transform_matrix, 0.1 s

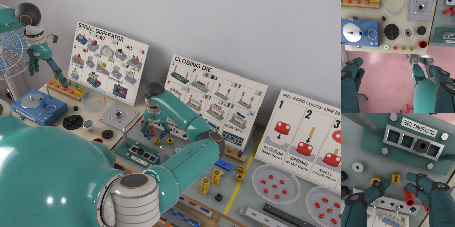R 463 -27 864, 0 0 -100, -35 94 0, 29, tips 0 -23 146, 12 22 147, -12 22 147. L 309 320 1128, 0 0 -100, 0 -100 0, 126, tips 0 75 145, 12 -74 147, -12 -74 147. Base. Camera -233 -458 1794, 63 33 -70, 49 -87 3
right matrix: -0.936 -0.351 -0.002 0.463 -0.351 0.936 -0.005 -0.027 0.003 -0.004 -1.000 0.864; gripper: 0.029; thumb: 0.000 -0.023 0.146; index: 0.012 0.022 0.147; middle: -0.012 0.022 0.147
left matrix: 1.000 0.001 0.004 0.309 0.001 -1.000 -0.002 0.320 0.004 0.002 -1.000 1.128; gripper: 0.126; thumb: 0.000 0.075 0.145; index: 0.012 -0.074 0.147; middle: -0.012 -0.074 0.147
base: 0.000 0.000 0.000

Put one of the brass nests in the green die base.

right matrix: -0.975 -0.223 0.000 0.472 -0.223 0.975 -0.005 -0.030 0.001 -0.005 -1.000 0.853
